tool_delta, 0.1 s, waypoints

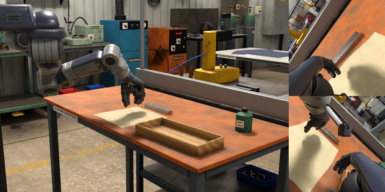R -53 391 1510, 0 100 1, 72 -1 70, 44, tips 15 17 125, 24 76 125, 6 76 125, -10 40 66, -21 39 59. L -49 445 1737, -11 98 18, -84 1 -54, 45, tips 15 -17 125, 24 -76 126, 6 -76 125, -10 -40 64, -21 -39 58. Base. Camera 499, 0 23 97, 100 0 0

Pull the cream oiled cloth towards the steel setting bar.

R508501511500500500500t500500500i500500500m500500500r500500500l500500501 L490525501499504502501t500501500i500500500m500500500r500500500l500500501 B500500500
